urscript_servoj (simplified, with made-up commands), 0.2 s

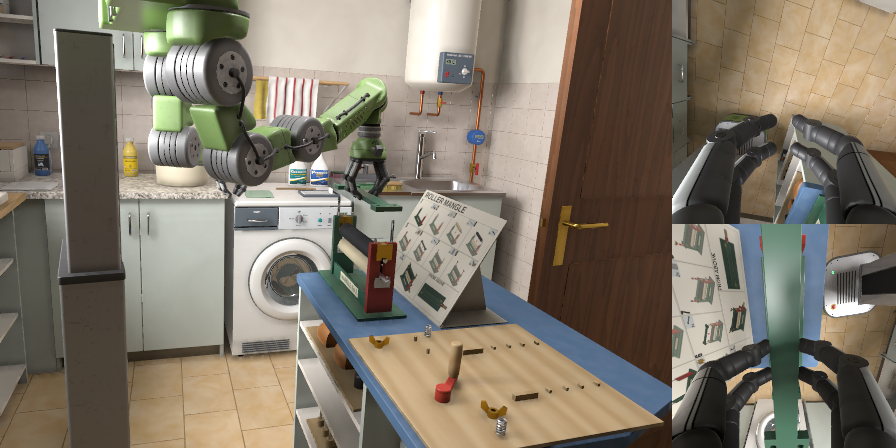R joints -29 25 63 27 114 154 -29, 548 64 282, 0 -1 -100, -99 14 0, 24, tips 18 -19 145, 18 21 145, -18 21 145, -18 -19 145. L joints 59 -1 72 41 121 146 -111, 326 598 197, 0 0 -100, 99 11 0, 16, tips 18 16 147, 18 -16 147, -18 -16 147, -18 16 147. Torso joints 790. Base. Camera -118 -1154 524, 42 88 -23, 91 -42 6
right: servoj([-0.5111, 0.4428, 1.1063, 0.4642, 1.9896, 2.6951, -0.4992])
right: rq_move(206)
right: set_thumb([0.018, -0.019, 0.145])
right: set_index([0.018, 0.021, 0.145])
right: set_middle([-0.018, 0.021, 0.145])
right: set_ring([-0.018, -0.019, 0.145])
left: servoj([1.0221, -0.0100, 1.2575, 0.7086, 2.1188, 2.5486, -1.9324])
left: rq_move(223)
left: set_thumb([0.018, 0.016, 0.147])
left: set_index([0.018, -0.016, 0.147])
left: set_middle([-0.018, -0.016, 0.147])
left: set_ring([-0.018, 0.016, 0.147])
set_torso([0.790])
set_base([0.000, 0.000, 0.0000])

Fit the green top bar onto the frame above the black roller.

right: servoj([-0.5157, 0.4285, 1.0780, 0.5013, 2.0083, 2.6775, -0.4782])
right: rq_move(236)
right: set_thumb([0.019, 0.019, 0.120])
right: set_index([0.018, -0.032, 0.105])
right: set_middle([-0.018, -0.032, 0.105])
right: set_ring([-0.018, 0.032, 0.106])
left: set_index([0.018, -0.015, 0.147])
set_base([0.000, 0.000, -0.0001])
